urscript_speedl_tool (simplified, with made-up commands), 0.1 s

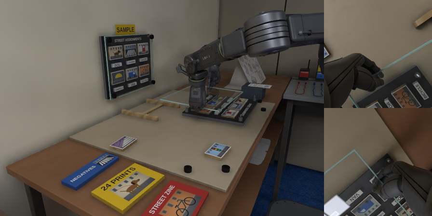R 239 302 1214, -32 61 -73, 25 79 56, 0, tips 13 36 103, 20 50 104, 6 48 105, -9 36 47, -18 35 43. L 139 301 913, 32 61 73, 25 -79 56, 0, tips 11 -35 104, 19 -48 105, 5 -47 106, -9 -36 47, -18 -35 42. Base. Camera 394, -1 32 95, 100 2 0

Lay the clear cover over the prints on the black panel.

right: speedl(in_tool([-0.051, 0.030, -0.028, 0.10, -0.12, 0.02]), a=5)
right: rq_move(255)
right: set_thumb([0.000, 0.000, 0.000])
right: set_index([0.000, 0.000, 0.000])
right: set_middle([0.000, 0.000, 0.000])
right: set_ring([0.000, 0.000, 0.000])
right: set_little([0.000, 0.000, 0.000])
left: speedl(in_tool([-0.070, 0.032, 0.048, -0.07, 0.02, -0.13]), a=5)
left: rq_move(255)
left: set_thumb([0.000, 0.000, 0.000])
left: set_index([0.000, 0.000, 0.000])
left: set_middle([0.000, 0.000, 0.000])
left: set_ring([0.000, 0.000, 0.000])
left: set_little([0.000, 0.000, 0.000])
set_base([0.000, 0.000, 0.00])
